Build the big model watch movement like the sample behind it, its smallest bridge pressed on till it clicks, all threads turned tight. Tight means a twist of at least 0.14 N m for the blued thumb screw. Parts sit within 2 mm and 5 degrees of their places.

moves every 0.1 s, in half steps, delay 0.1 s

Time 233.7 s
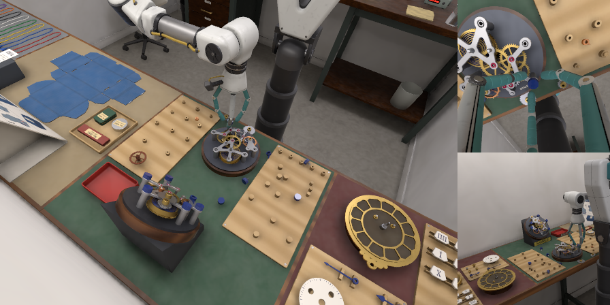C552 R512651402499600500499500600034t500480700i518510700m473511701e437582448

Rm505499499
R506498501i499499500m503499499
R514496502499498498500
R521496501
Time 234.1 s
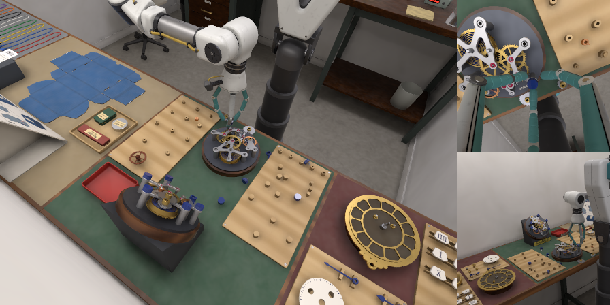C552 R512651402499600500499500600028t500481700i518510700m482510700e437582448

R521496501499496498500
R514496502499492498500t500504500i497498500m504498500
R508498501500484500500t500505500i496498500m505498500
R506498501500480500500t500506500i499500500m505498500
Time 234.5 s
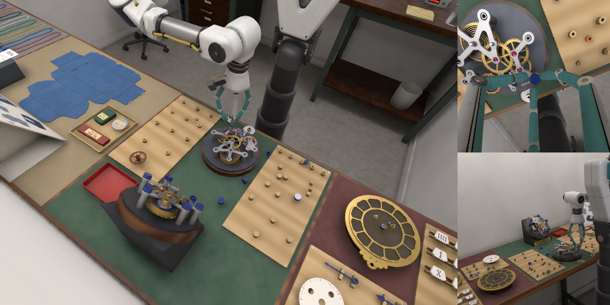C552 R514651402500600500496500600023t500483700i517509700m485508700e438583447

R504500499500484500500t500506500m504498500
Rt500506500m504497500
Rt500500499m504497500
Rm501499500
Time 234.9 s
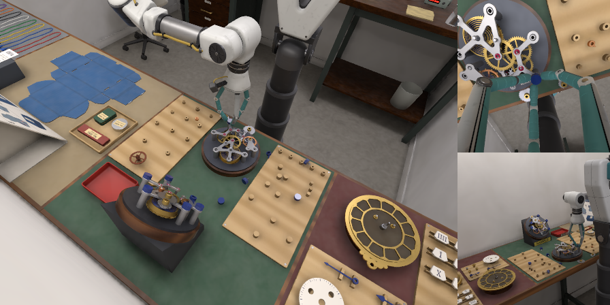C552 R514651402501600500488500599017t500488700i517511700m490506700e437582446

Rt500508497i491494497m507496497
Rt500516495i482489493m516491492
R501498502500502500500t500522492i473484488m525486487
R497498502501510502500t500523491i471483487m527485486
R492498503501512502500i471482487m526487487
R492498503501504502500
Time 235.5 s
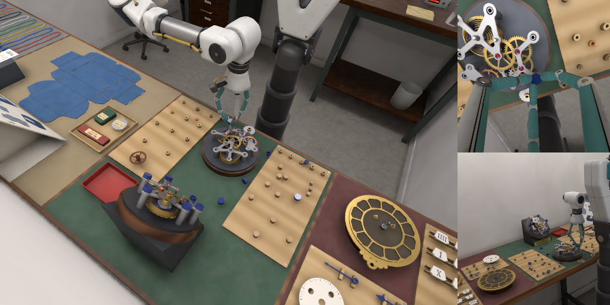C552 R515651402501600500489500599013t500490699i516510699m492504698e437582446

Ri472482487
R495498504501508502500
R495498504501520502500
R495498504501524502500m527489487
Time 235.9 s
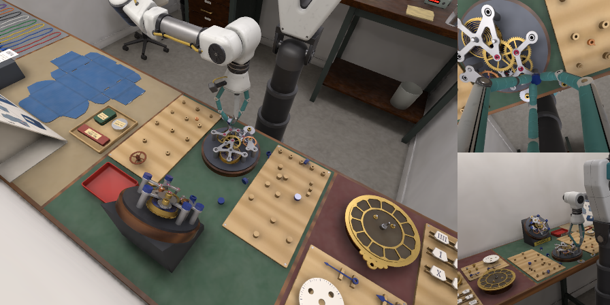C552 R514651402501600500491500600012t500490699i515510699m491503698e437582447

R494498505500524500500
R494498505498520501500
R492498503500518503500
R492498503501516502500i471485487m525487488
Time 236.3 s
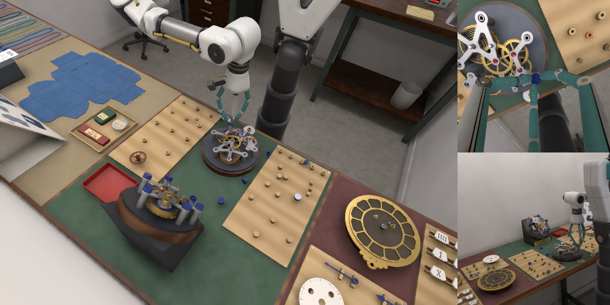C552 R515651402501600500503500600013t500490699i517508699m492505698e437583448

R492498503501516502500
R494498505501516502500
R494498505501516502500i470486487
R494498505501516502500
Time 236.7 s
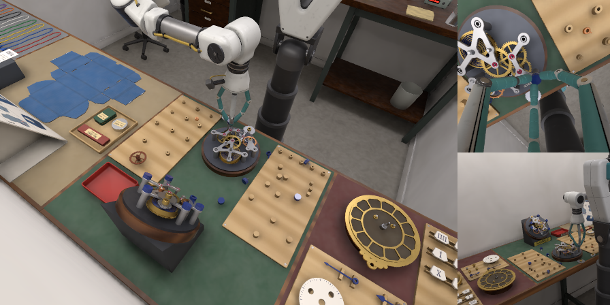C552 R514651402501600500511500599013t500490699i517508699m492505699e438584449

R494498505501516502500
R494498505501518502500i469488487m525485488
R495498506501520502500
R495498506501528502500
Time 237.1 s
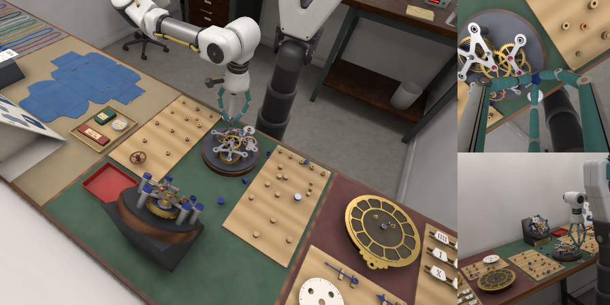C552 R514651402501600500519500598013t500490699i517508699m492506699e438585449

R495498506501532502500i468490487m525483487
R495498506500530503500
R495498506500526503500
R495498506501520502500i466493487m523481487
